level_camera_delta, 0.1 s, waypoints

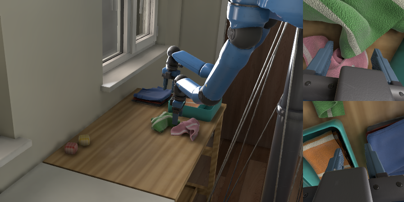R 135 741 1963, -6 100 4, -86 -7 50, 44. L 175 828 1751, -2 99 15, 34 -14 93, 77. Base. Camera 875, 2 39 92, 100 -4 0

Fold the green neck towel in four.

R500500500500500500501 L499517503500501499497 B500500500
